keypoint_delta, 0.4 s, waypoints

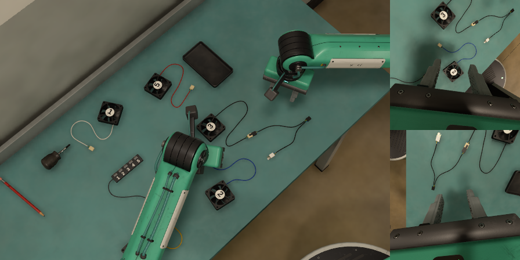R 177 1329 617, -2 100 -3, -92 -1 40, 43. L -17 1306 444, 22 93 29, 96 -16 -23, 52. Base. Camera 1489, -3 93 36, 100 4 0

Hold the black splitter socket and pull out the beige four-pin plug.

R467551456461498482520499514 L506565547527476497588465538
